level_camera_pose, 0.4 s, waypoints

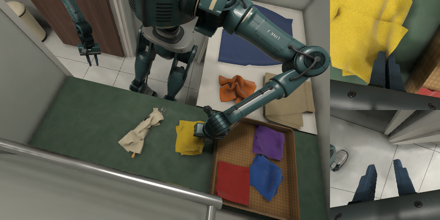R -407 794 602, -9 95 -30, -95 -17 -27, 29. L 202 688 132, 0 100 -3, 99 0 -16, 3. Base. Camera 1530, 4 93 36, 100 -5 0
R398698401491595470405483473029 L551672283500600497599500484003 B500500500

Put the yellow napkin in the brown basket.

L563663283500600496599500486005
